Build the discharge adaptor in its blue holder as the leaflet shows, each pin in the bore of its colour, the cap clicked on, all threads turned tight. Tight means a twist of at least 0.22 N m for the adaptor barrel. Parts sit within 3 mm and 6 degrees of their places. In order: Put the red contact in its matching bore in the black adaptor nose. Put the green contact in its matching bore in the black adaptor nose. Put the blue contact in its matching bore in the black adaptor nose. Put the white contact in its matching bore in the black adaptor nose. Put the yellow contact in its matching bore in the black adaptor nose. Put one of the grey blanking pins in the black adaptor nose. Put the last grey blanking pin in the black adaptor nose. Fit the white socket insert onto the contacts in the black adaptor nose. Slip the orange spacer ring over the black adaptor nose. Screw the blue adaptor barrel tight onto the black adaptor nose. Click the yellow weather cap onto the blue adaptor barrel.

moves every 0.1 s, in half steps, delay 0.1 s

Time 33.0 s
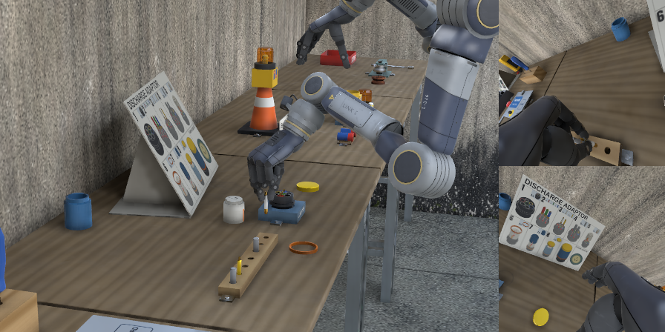C516 R545571748500600500410500543096t515488623i521606624m504606625r487607622l472604602e623558779 L510626661500600500591500541000t515463624i516446625m507457568r490460561l479460554e576597608

L518500595t502489496i502510496m500500497r500499498l500499498e431472555
L518500595i502511495r500499498e442472565
L521500594m500499498l500499499e454474572
L520500590l500499499e464472574
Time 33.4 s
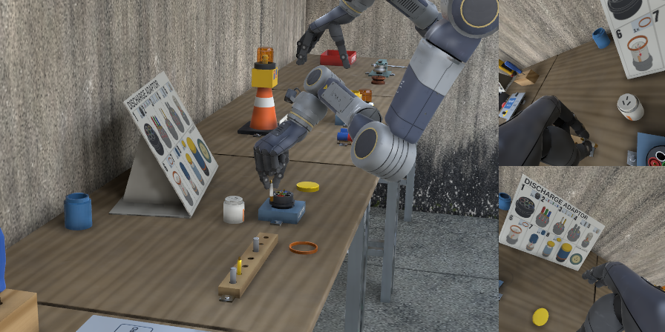C516 R545571749500600500410500543096t515488623i521606624m504606625r487607622l472604602e624558779 L514626682500600499591501542000t515463624i517446625m507457564r490459558l479460552e561591620

L516500584i502511497m500499499r500499499
L514500563
L510500540
L504498517t502491497i501509496r499499499
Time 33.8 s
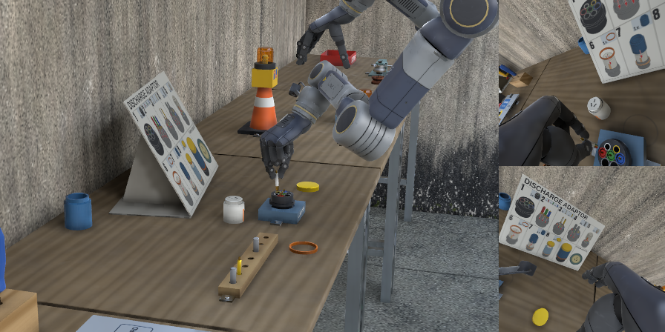C516 R545571749500600500410500543096t515488623i521606624m504606625r487607622l472604602e624558779 L517627700500600499591501542000t515463624i517446626m507455563r490458556l478459551e555585635

Lt502495499i500506498
Lt502496499i500504498m500500501r500500501l500500501
L501500498m500500502r500501502l501501502
Lm500501503r500501502
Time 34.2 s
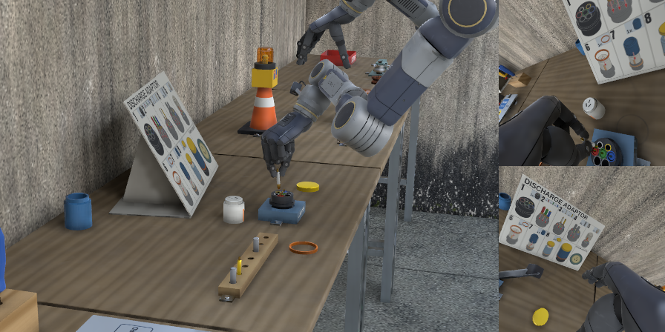C516 R545571749500600500410500543096t515488623i521606624m504606625r487607622l472604602e624558779 L518626703500600499591501542000t515464624i516446626m507455563r490457556l478459551e555585637

Lt501495499r500500502
L501500498499500504500
L501502498497500507500
L501504498496500511500
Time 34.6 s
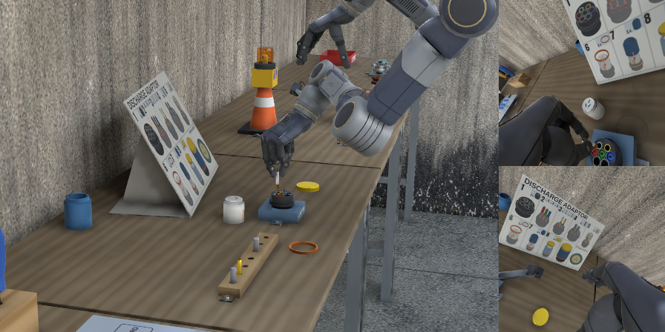C516 R545571749500600500410500543096t515488623i521606624m504606625r487607622l472604602e624558779 L517627703499600499591502541000t515464624i516446625m507456566r490458559l479460553e555584637

L501508498496500511500
L503514499
L503518499499500502500
L501522498
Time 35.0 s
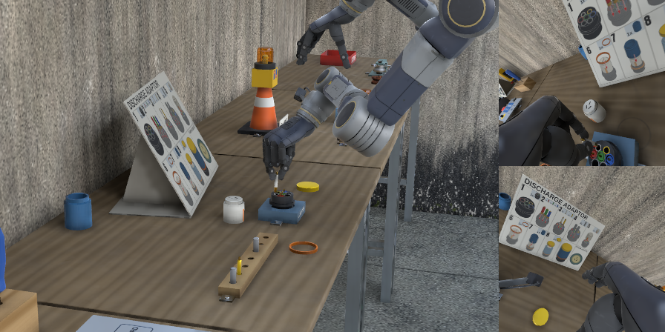C516 R545571749500600500410500543096t515488623i521606624m504606625r487607622l472604602e624558779 L517629703492600496591509541000t515464624i516446625m507456566r490458559l479460553e556585638

L501522496
L501520496
L501516498
L501508498
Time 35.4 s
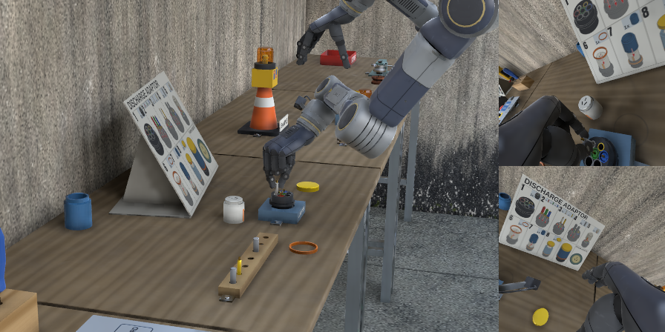C516 R545571749500600500410500543096t515488623i521606624m504606625r487607622l472604602e624558779 L517634703492600496591509541000t515464624i516446625m507456566r490458559l479460553e557586638

hold
hold
hold
Lt500497499i500503499
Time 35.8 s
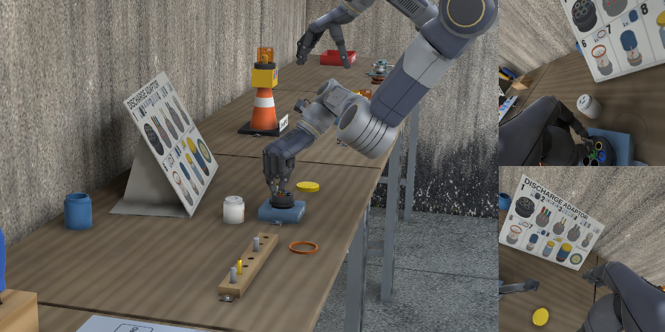C516 R545571749500600500410500543096t515488623i521606624m504606625r487607622l472604602e624558779 L517635703492600496591509541000t515464624i516446625m507456566r490458559l479460553e557586638

Lt501500500i500501500
Lt500502500i500498500
L501500498t500503500i500497500
Lt500504500i500496500
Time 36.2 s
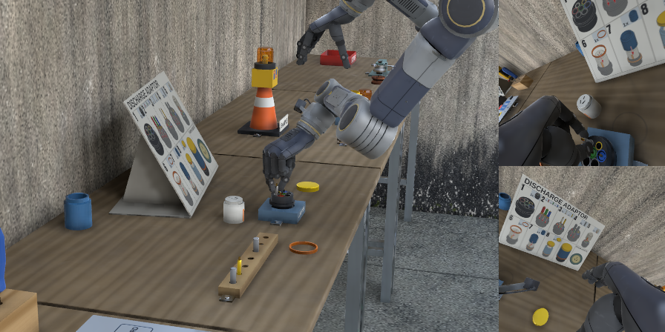C516 R545571749500600500410500543096t515488623i521606624m504606625r487607622l472604602e624558779 L517635703492600496591509541000t515465624i516444626m507456566r490458559l479460553e557586638

Lt500507500i499492500m500500502r500500502l500500502
Lt500508500m500501503
Lt500508500m500502504
Lt500508501m500501504r500500502l500500502
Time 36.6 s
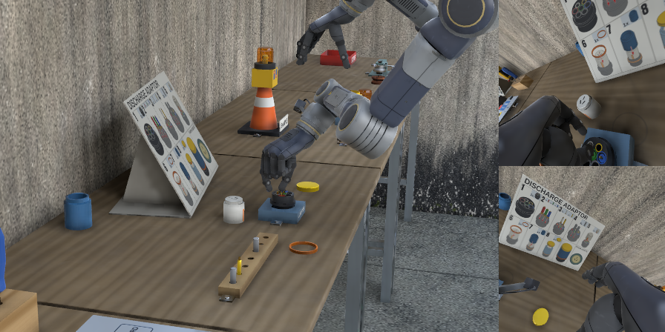C516 R545571749500600500410500543096t515488623i521606624m504606625r487607622l472604602e624558779 L517635703492600496591509541007t515469624i516437626m507457569r490458561l478460555e557586638

hold
L502492494t500507501m500500502r500500502
L502476490t500507501m500499502r500500502l500500502
L495474468501500498500e492502476
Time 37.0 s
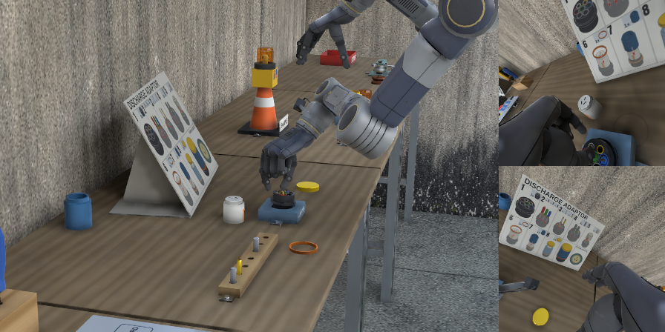C516 R545571749500600500410500543096t515488623i521606624m504606625r487607622l472604602e624558779 L517634702492600496591509541012t515474624i515436626m507458572r490458563l478460557e557586638

L487484435t500497501r500500502e501514442
L480494408501500498500t500495500m499499501r500501501e517526423
L478498397501500498500t500495500r500501501l501501501e530528417
L479498395501500498500r500501501
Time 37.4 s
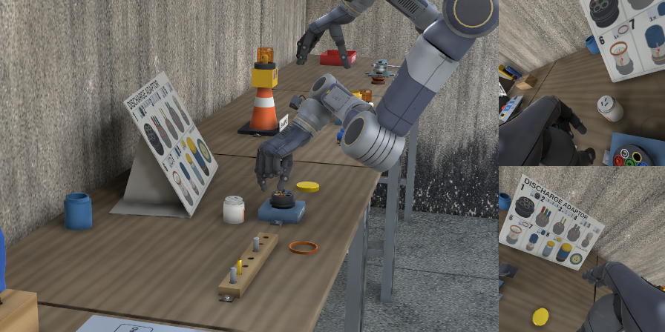C516 R545571749500600500410500543096t515488623i521606624m504606625r487607622l472604602e624558779 L514631688494600497591507541012t515473625i515436626m506457574r490459565l478460558e559589626

L480498398501500498500r500501501
L480500399501500498500t500499500l500500501
L478500397501498498500e563518450
L478500397501498498500e566514459
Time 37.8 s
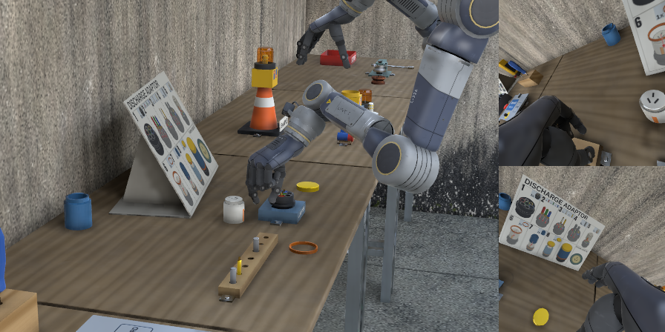C516 R545571749500600500410500543096t515488623i521606624m504606625r487607622l472604602e624558779 L509631665496600498591505541010t515471625i515436626m506456574r490460566l479461559e571595610

L478500397501500498500e569514473
L479500395501500498500
L479498395
L481498396499498497500
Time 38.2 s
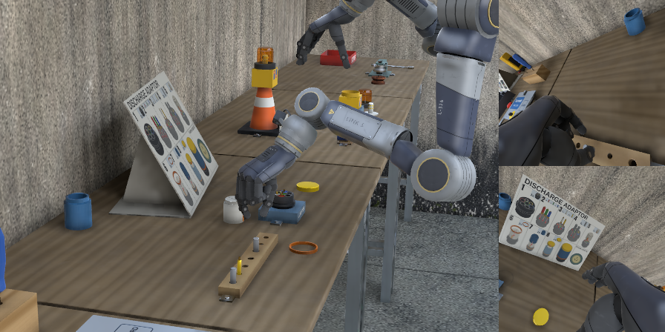C516 R545571749500600500410500543096t515488623i521606624m504606625r487607622l472604602e624558779 L504631643497600499591503541010t515471625i515436626m506456574r490460566l478461560e587599604

L481500396500498496500e528500494
L478500397501500498500e517496485
L479500395501500498500e507496477
L484516414e505498483
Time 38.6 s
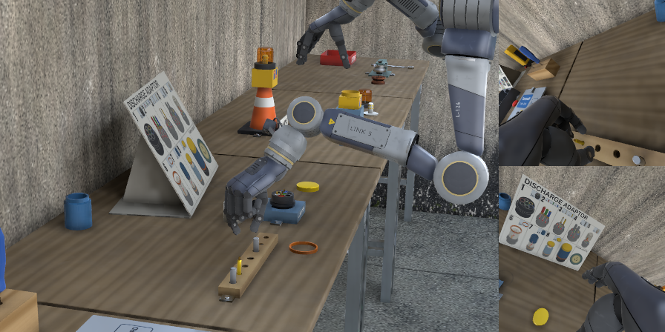C516 R545571749500600500410500543096t515488623i521606624m504606625r487607622l472604602e624558779 L499631620499600500591501541010t515471625i515436626m506456574r490460566l478461560e595599604

L491542447e511502504
L497554475500500500500e515506527
L501546492e512506535
L503528499e508504524
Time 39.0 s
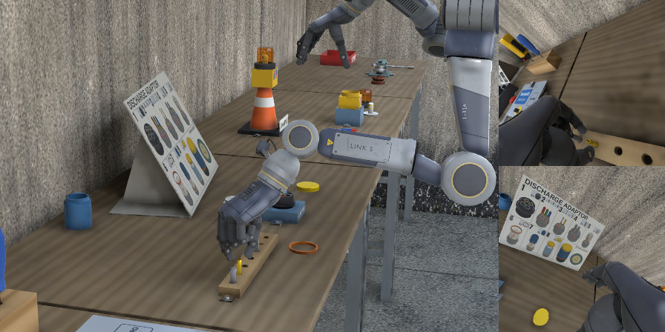C516 R545571748500600500410500543096t515488623i521606624m504606625r487607622l472604602e624558779 L497640610500600500591499541010t515471625i515436626m506456574r490460566l478461560e597599605

Le502502512
hold
hold
L503500499
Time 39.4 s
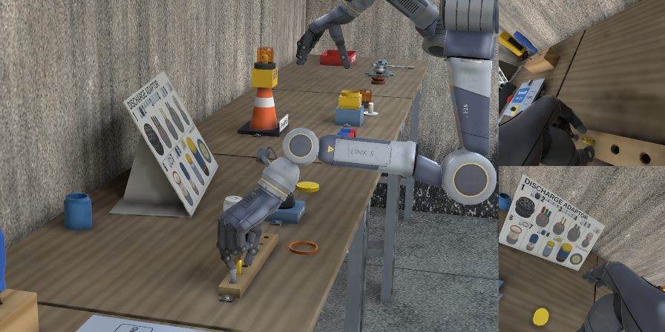C516 R545571749500600500410500543096t515488623i521606624m504606625r487607622l472604602e624558779 L497642610500600500591500541010t515471625i515436626m506456574r490460566l478461560e599600608

Lt500494500i501506500
L502500501
L502500501t500494500i500506500
Lt500495500i500506500
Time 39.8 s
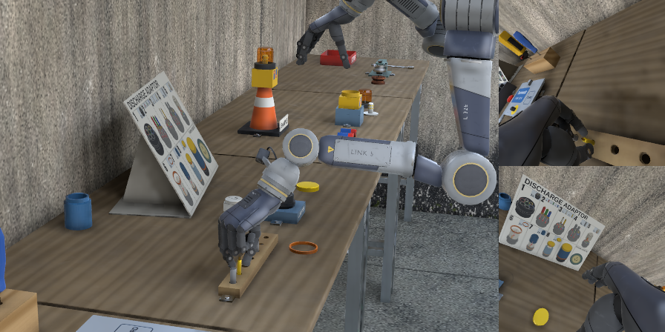C516 R545571749500600500410500543096t515488623i521606624m504606625r487607622l472604602e624558779 L497642610500600500591500541003t515466625i516441626m506456574r490460566l478461560e599600608

Lt499495500i500506500
Lt500495500i501506500
Lt500497499i501504499
Lt501493497i501508497m500500498r500500498l500500498
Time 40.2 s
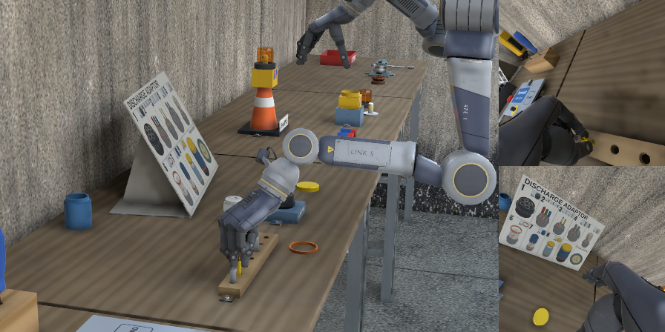C516 R545571749500600500410500543096t515488623i521606624m504606625r487607622l472604602e624558779 L497642610500600500591500541000t515463625i516444627m506456574r490460566l478461560e599600608

L503490499t501488495i502512495m500500497r500500497
L503474499t502487495r500500497l501500497
L502450501i502512496m500500497r500500497
L503424503m501500497r500500497l501499498
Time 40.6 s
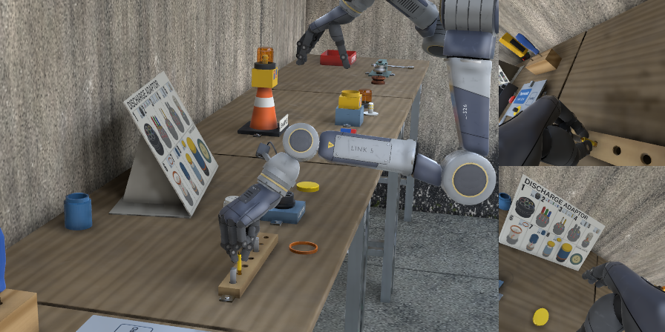C516 R545571749500600500410500543096t515488623i521606624m504606625r487607622l472604602e624558779 L497638610500600500591500542000t515462624i516445626m506456571r490460563l479461557e598600608

L509426527i502513495m501500497r500500497l501500498
L517456567m500500497r500500497l500500498e480496486
L523484593e482498497
L526496603t501490497i502511496m500500497r500499497l500500498e476498501
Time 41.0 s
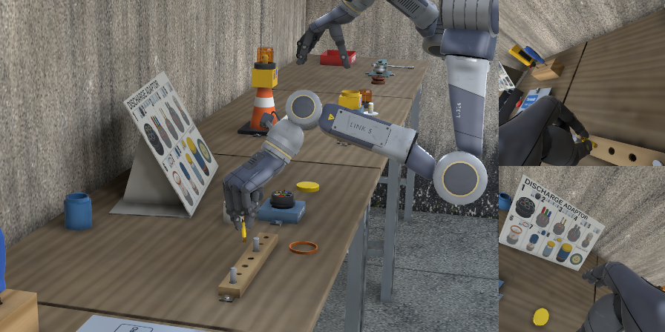C516 R545571748500600500410500543096t515488623i521606624m504606625r487607622l472604602e624558779 L499626620500600500591500542000t515462624i516446626m506456567r490460560l479460555e594599604

L525500605t501489497i502512496m500500497l500499498e464496499
L524500602t502488496l500499498e452494496
L524502602m500499498r499499499l500499498e440490500
L524502602m500499498r499499499e431486507
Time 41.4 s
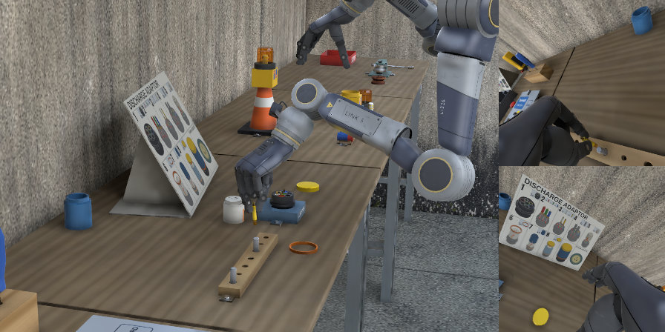C516 R545571749500600500410500543096t515488623i521606624m504606625r487607622l472604602e624558779 L504626643500600500591500542000t515462624i516445626m506456564r490459557l478459552e587598604

L524500602e425484520
L525500605e427482533
L525500605i502513495r500498499l500499500e430478547
L525500605e434476558
